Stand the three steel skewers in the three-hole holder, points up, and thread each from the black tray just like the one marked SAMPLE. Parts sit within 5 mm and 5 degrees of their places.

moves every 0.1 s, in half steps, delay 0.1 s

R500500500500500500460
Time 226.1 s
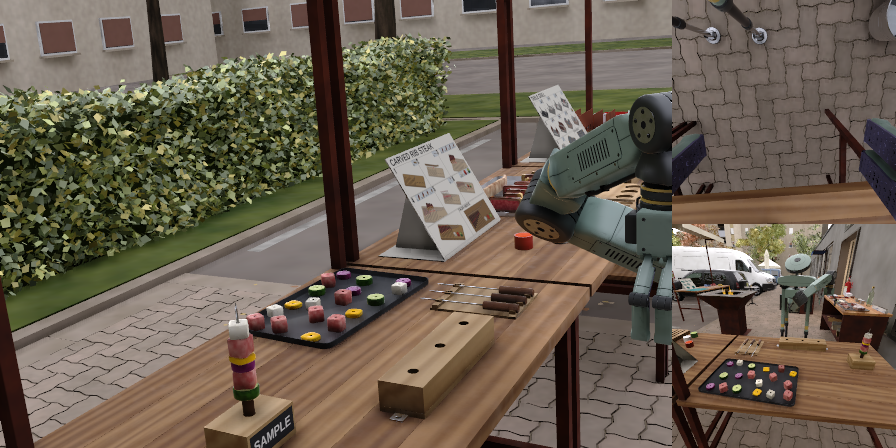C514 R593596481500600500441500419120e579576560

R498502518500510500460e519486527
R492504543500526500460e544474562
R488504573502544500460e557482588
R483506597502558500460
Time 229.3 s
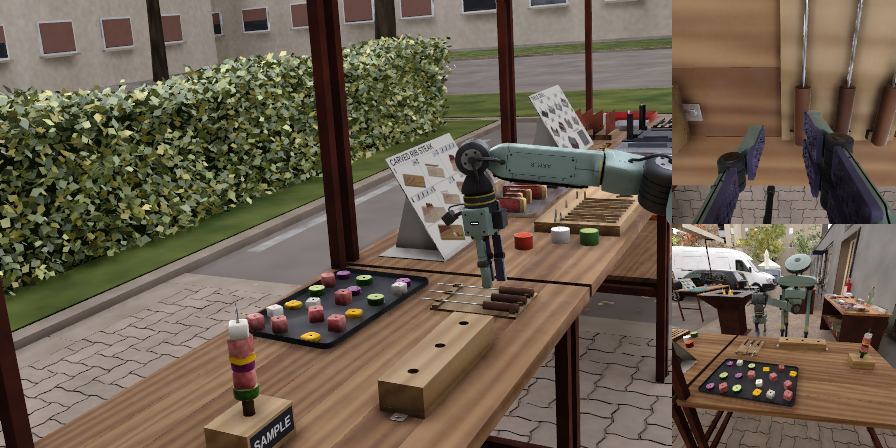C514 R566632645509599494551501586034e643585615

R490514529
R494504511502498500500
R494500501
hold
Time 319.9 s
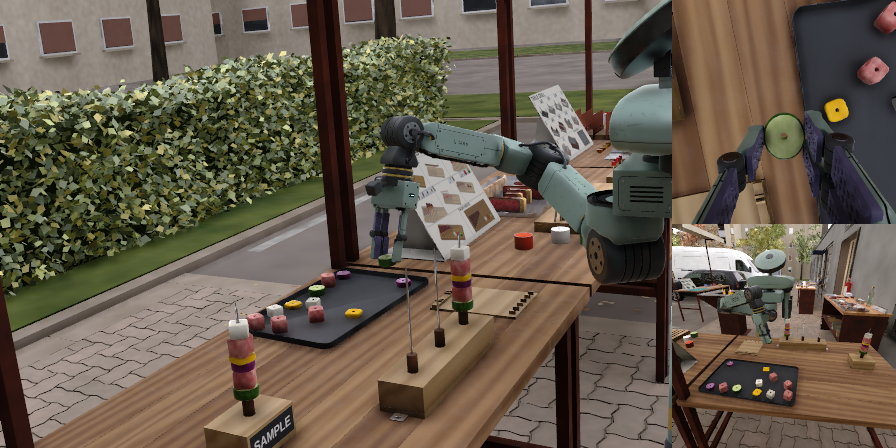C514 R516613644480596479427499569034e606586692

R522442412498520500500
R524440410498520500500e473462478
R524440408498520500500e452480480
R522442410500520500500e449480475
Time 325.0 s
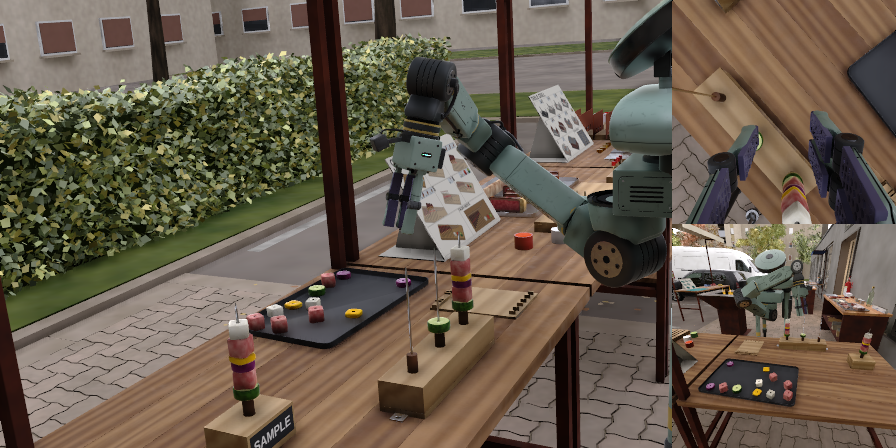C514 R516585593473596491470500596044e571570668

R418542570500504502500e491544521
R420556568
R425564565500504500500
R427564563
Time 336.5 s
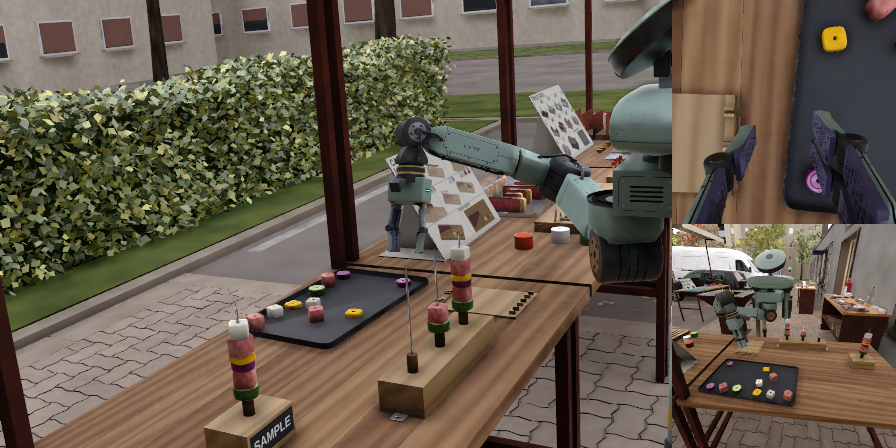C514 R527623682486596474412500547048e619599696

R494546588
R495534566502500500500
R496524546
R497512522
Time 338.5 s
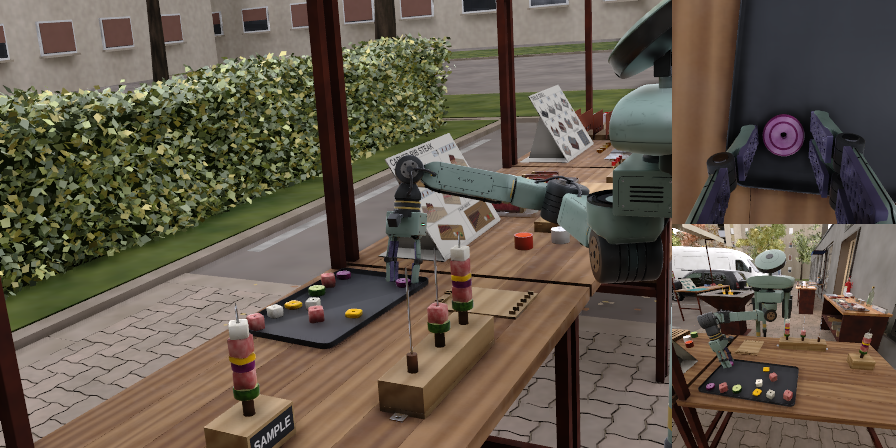C514 R526645700486596474412500547038e620609697

R500500500500500500462
R500500500
hold
hold
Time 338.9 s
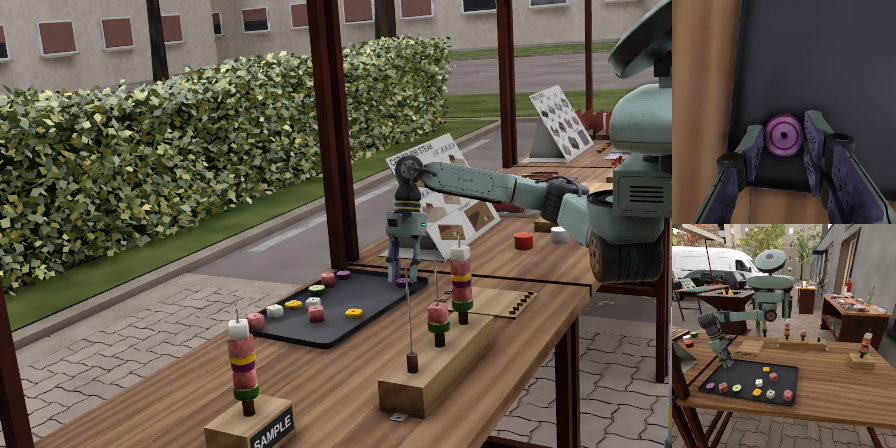C514 R526645700486596474412500547034e620609697

hold
hold
R500472498
R501442490
R502420466500506500500
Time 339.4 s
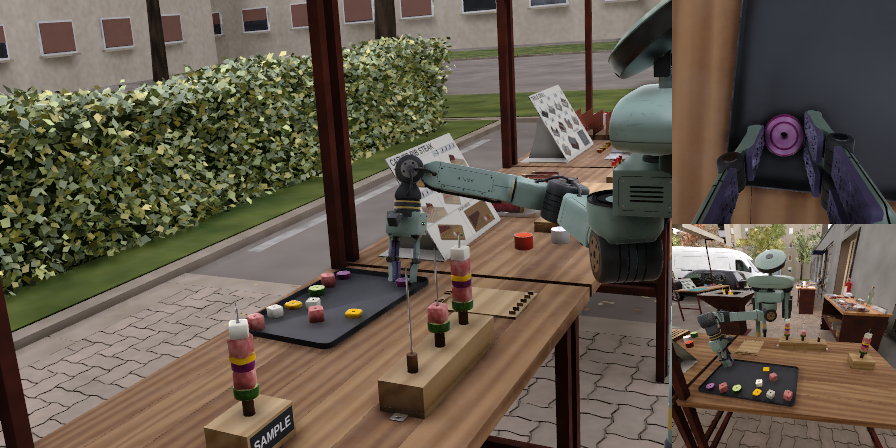C514 R526643700486596474412500547034e620609697

R504418440500512500500
R505424416500516500500
R507440402498518500500
R506448394498518500500
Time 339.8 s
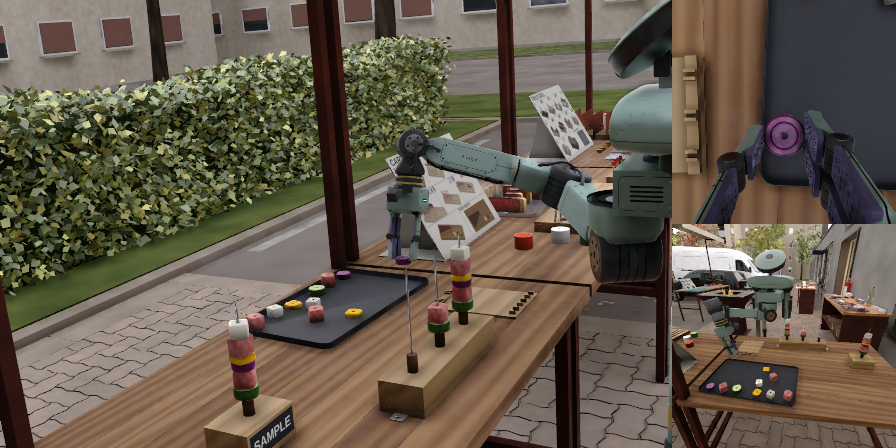C514 R527626686484596477417499555034e621598696

R506450394498518500500
R506448392498520500500
R506448394498520500500
R506448396498518500500
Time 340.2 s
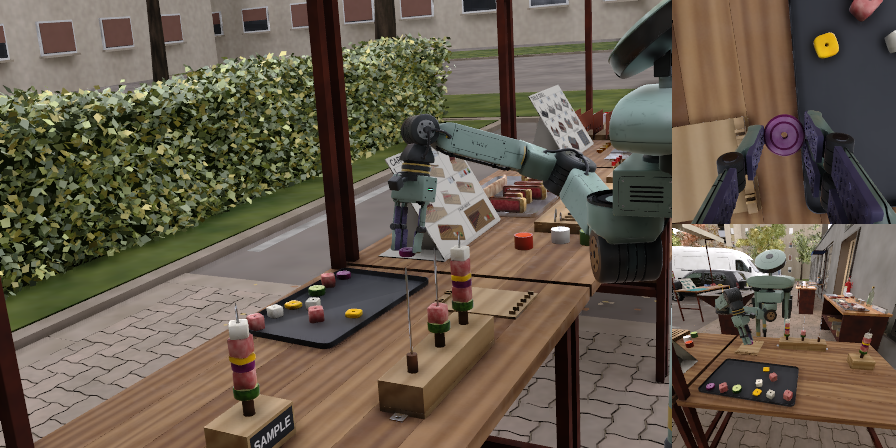C514 R528615664481596479425499566034e622589694

R506448396498518500500
R506448394498520500500
R506448394498520500500
R506448394498518500500e460458481
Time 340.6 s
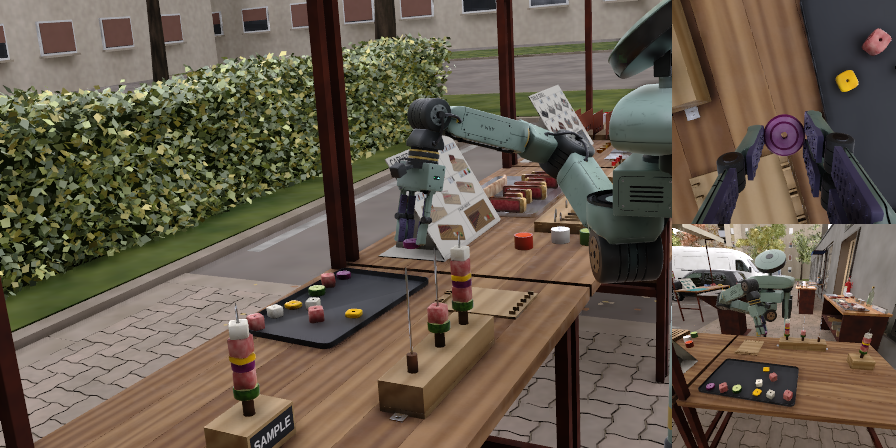C514 R530604643478596482435499576034e618577690

R506450396498518500500e442478484
R506450396498518500500e432480481
R506448394498520500500e425474472
R506448394500520500500e420470465
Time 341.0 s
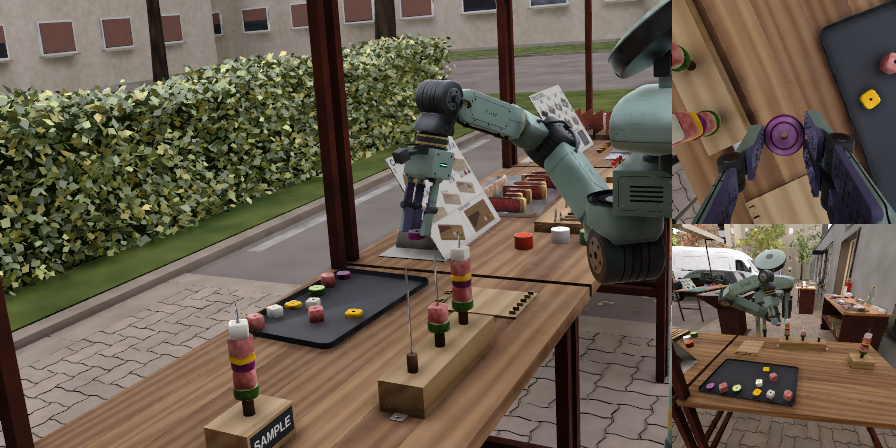C514 R531595624476596484444500583034e609572687

R506450392500520500500e419466455
R506460392500518500500e414472450
R507470388498518500500e407478441
R507486390498518502500e409484440
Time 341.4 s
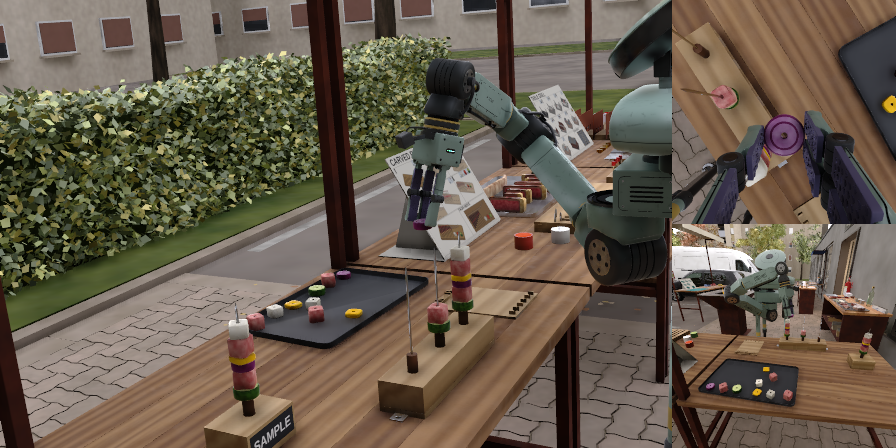C514 R532585602474596488457499590034e592566678

R507500398500516502500e411494438
R507506418500512500500e423502445
R503508444498508500500e453502461
R499504474498504500500
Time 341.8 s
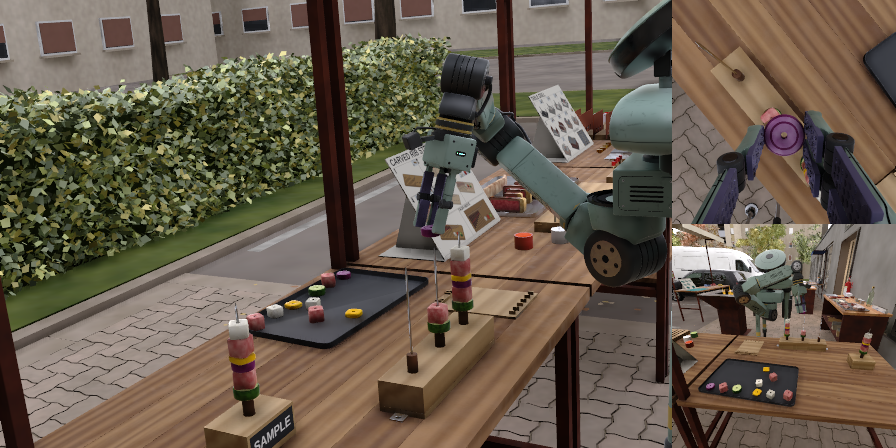C514 R534584581472596491467499594034e574563665

R501502492
hold
hold
R500512502
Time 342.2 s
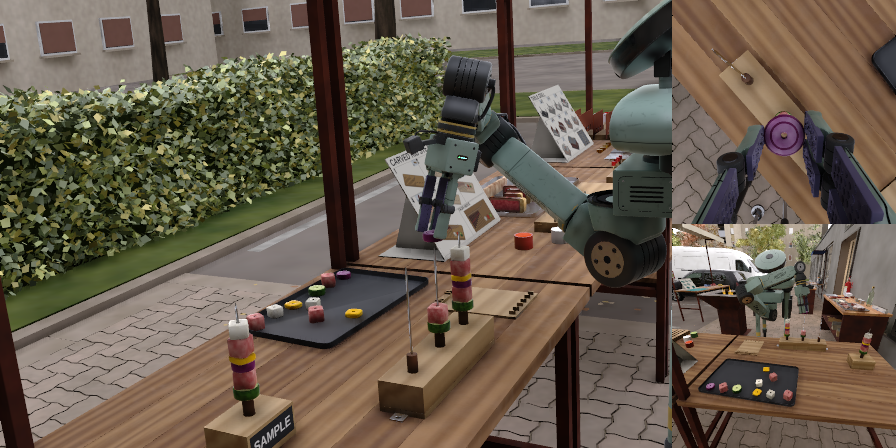C514 R534584578472596491469500595034e572563663

R500524502
R500532500
R500536500
R500556500
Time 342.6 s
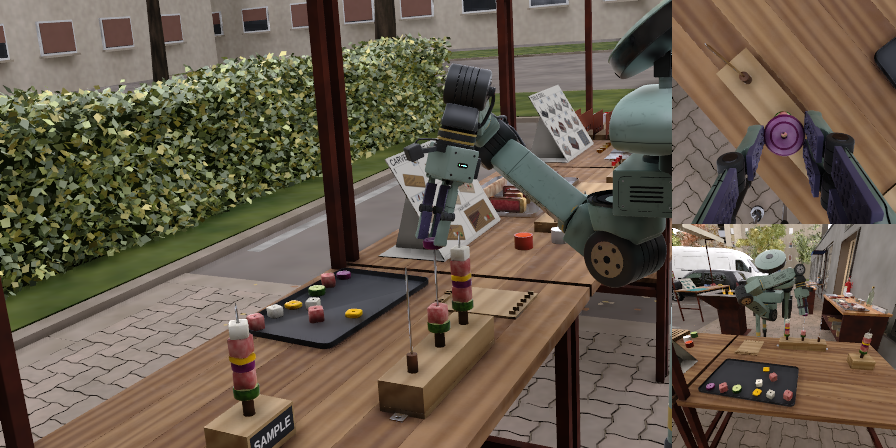C514 R534589578472596491469500595034e572566664

R500578502
R500590502e491538521
R500586500e489538519
R500566500e492528513
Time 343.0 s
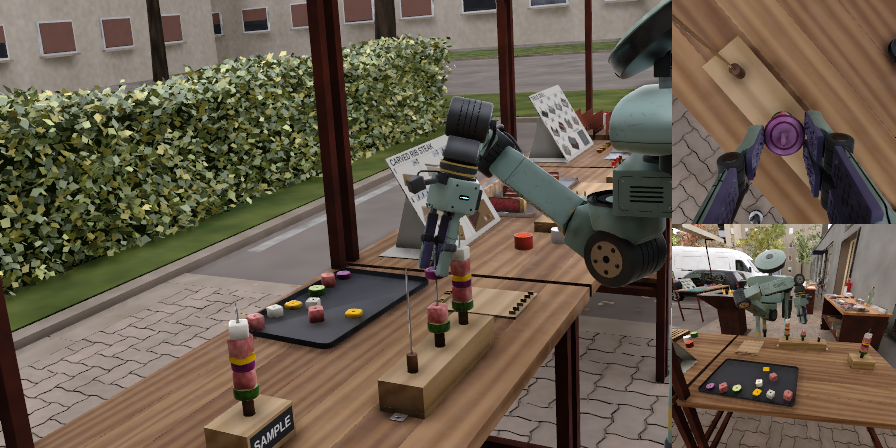C514 R534605578472596491469500595034e570572668

R500546500500500500515e497520510
R502522500500500500514
hold
hold
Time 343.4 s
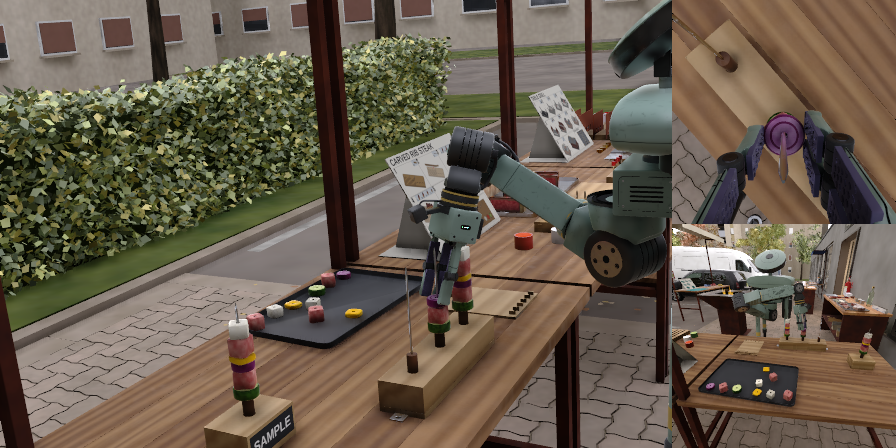C514 R534614578472596491469500595034e570575669

hold
hold
hold
hold
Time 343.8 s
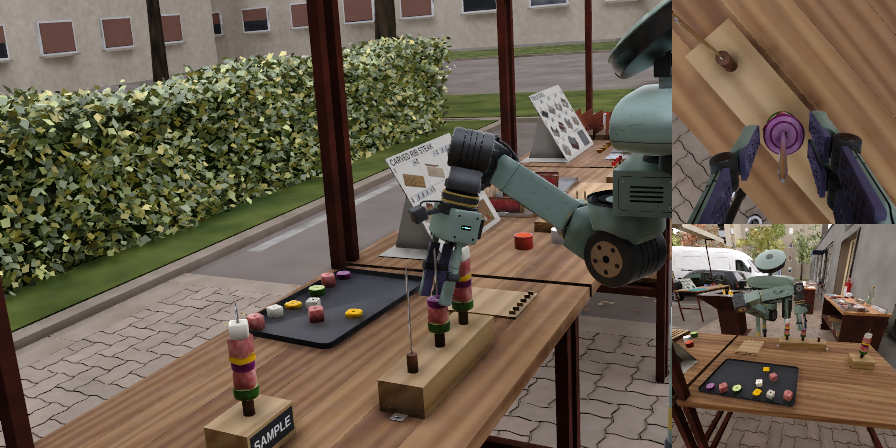C514 R534614578472596491469500595048e570575669

hold
hold
R498472500
R498442500
R500410500
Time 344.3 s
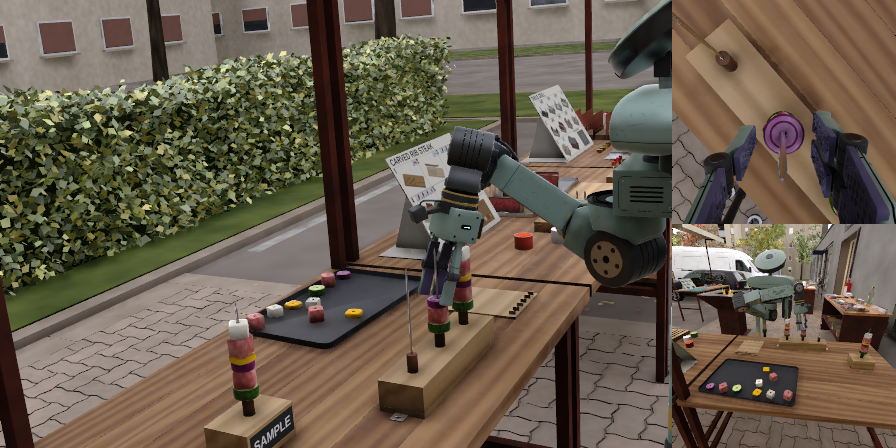C514 R534610578472596491469500595048e570573668

R500396502
R492396517500504500500
R481406538500508500497e515476494
R467442568500514498500
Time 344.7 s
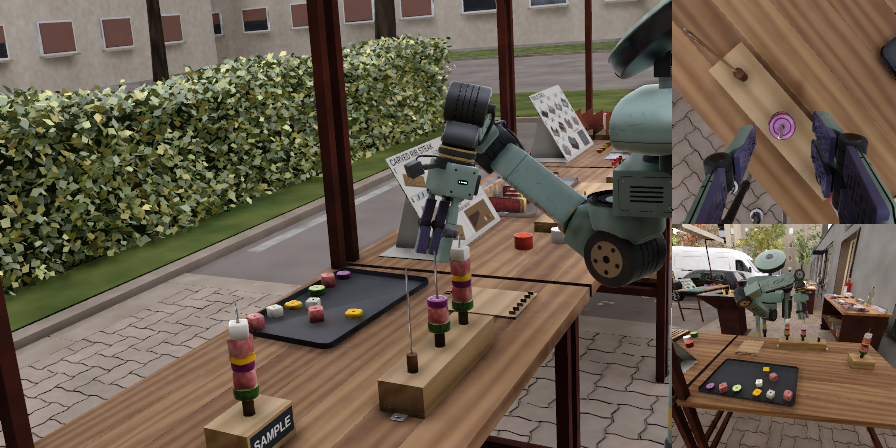C514 R533589580472596491470500595048e573565666

R455476593500518498500
R450506602501522496500
R450520604501524496500
R451536598500524498500
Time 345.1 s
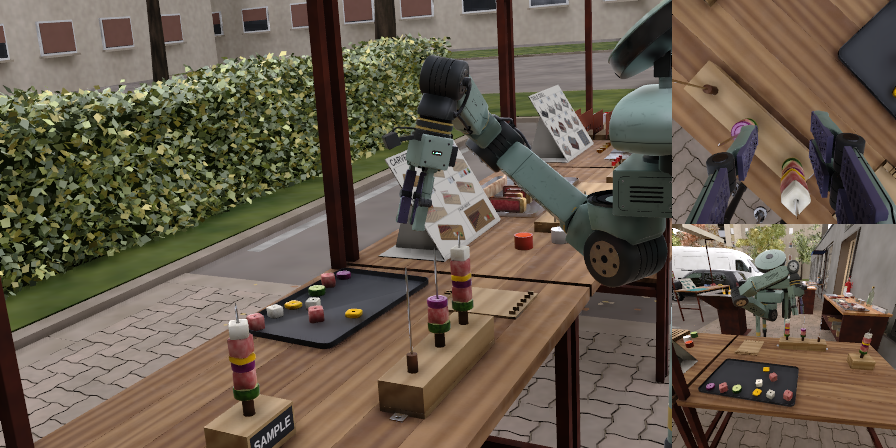C514 R524585598474596494483501599045e579570673

R455550593502522498500e521540537
R458562587502522498500
R461572584500522498500
R461576580500522498500
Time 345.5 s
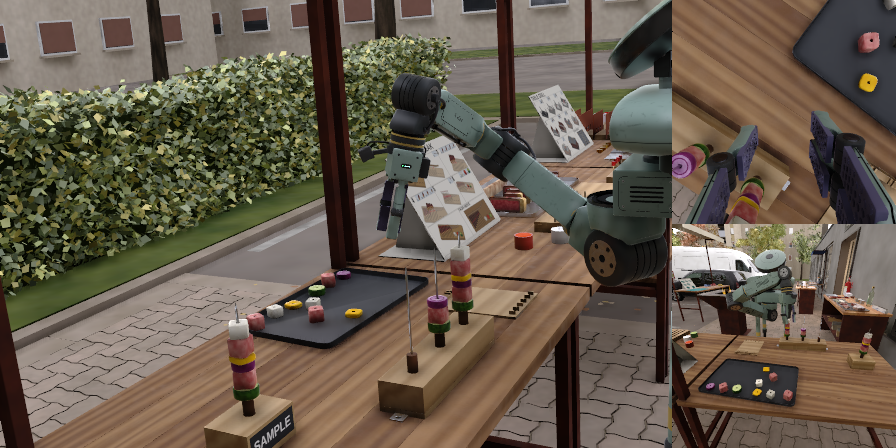C514 R515596617475597499499501600045e583578680

R463576580500522498500
R461576578500522498500
R463576578500524498500
R463576578502524498500
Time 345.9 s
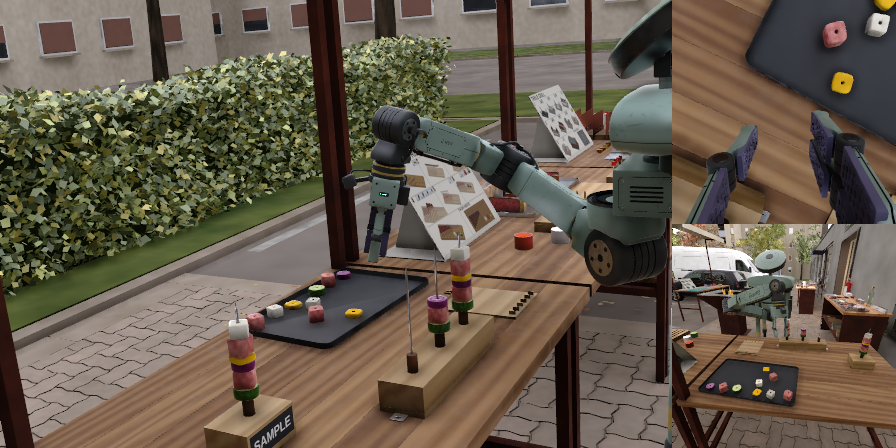C514 R507612633477597502514501599045e586586685

R463574578502522498500
R462572576500520498500
R467566568500520498500e499538510
R475552553500516498500
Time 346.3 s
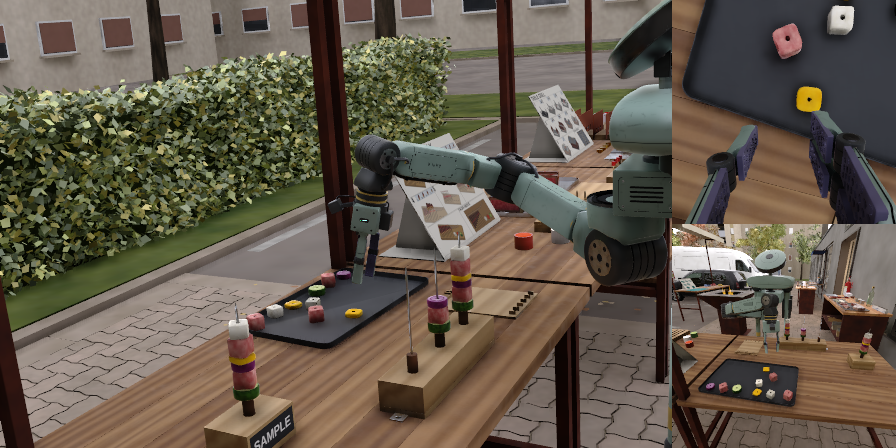C514 R499627649480598506530501596045e587594688

R483534534502510500500
R492516517
hold
hold
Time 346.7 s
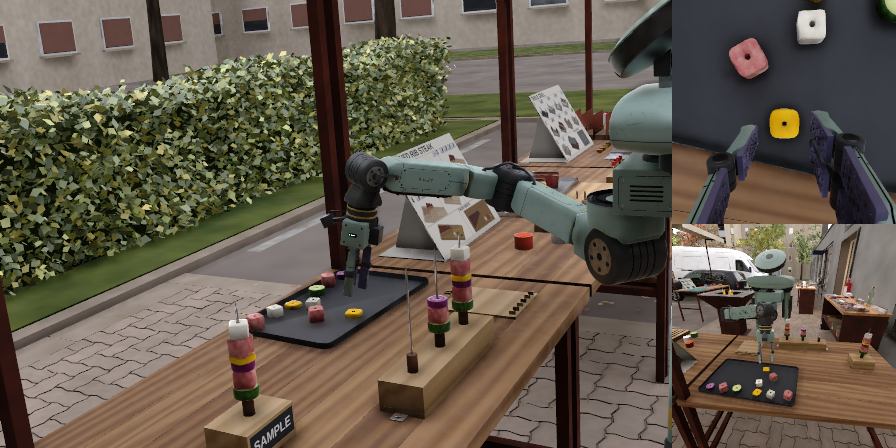C514 R496633656481598508535500594045e587596688

hold
R498518500
R498536500
R500550500
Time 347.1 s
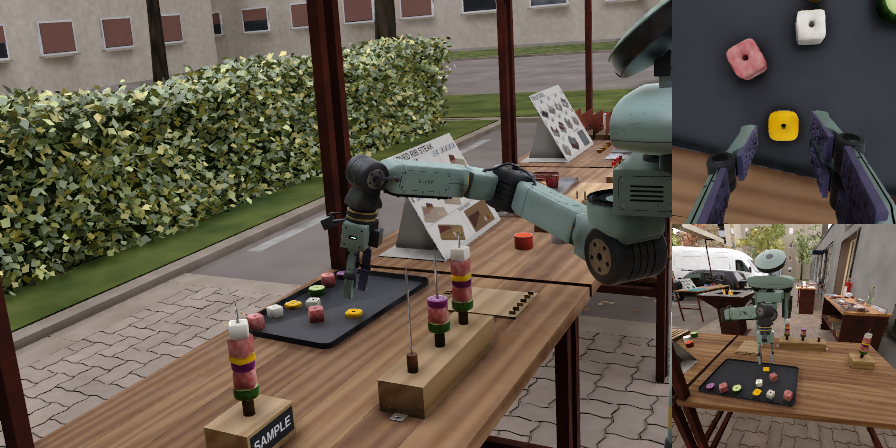C514 R496637656480598508535500593045e587598689

R500548500
R500538498
R500528498
R500514500
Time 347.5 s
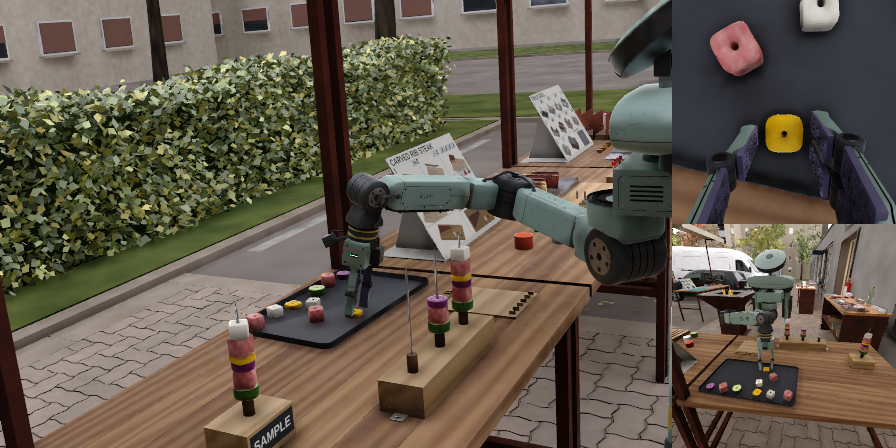C514 R496645656480598508535500594045e588602690

hold
R500500500
R500500500498500500460
R500500500498500500460
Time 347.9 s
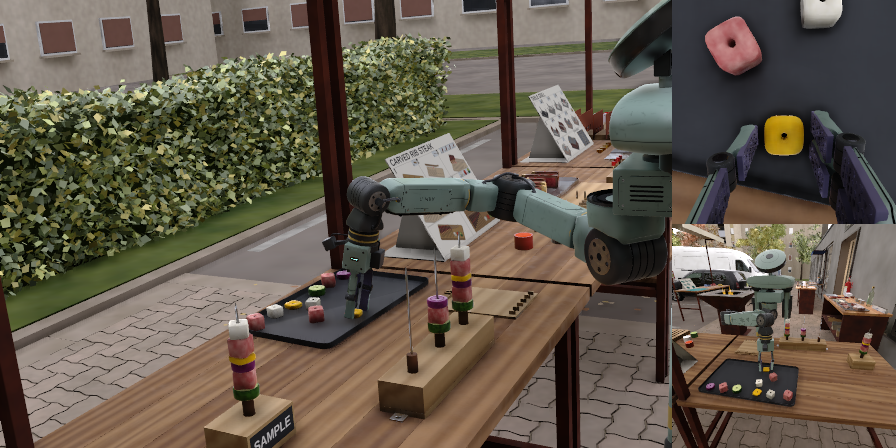C514 R496646656480598508535500594045e588602690

R500500500500500500460
R500500500500500500461
hold
R500500500
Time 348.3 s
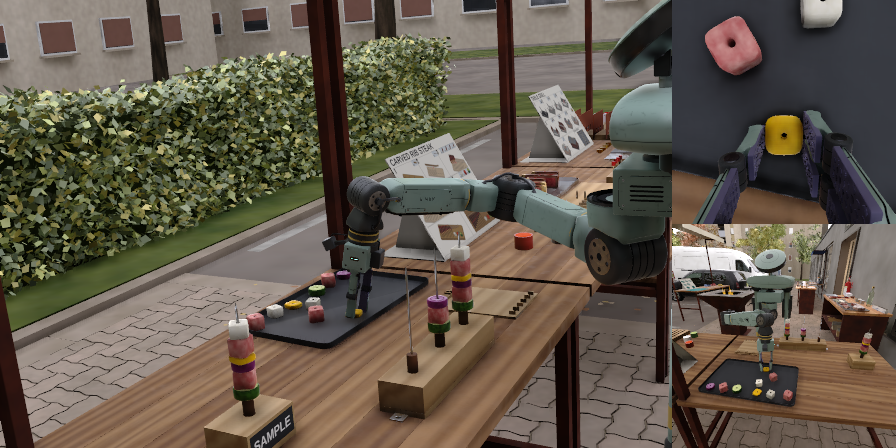C514 R496646656480598507535500593032e588602690

hold
hold
hold
hold
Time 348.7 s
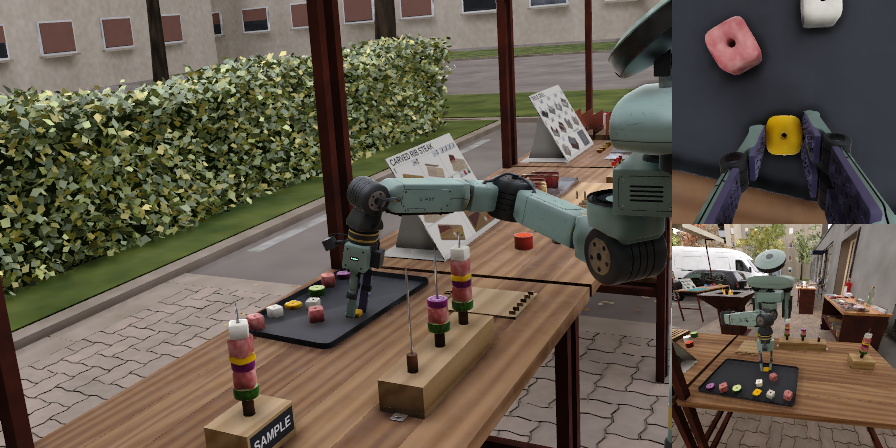C514 R496646656480598507535500593031e588602690

R500474498
R503446494
R511418477
R520412458500502500500
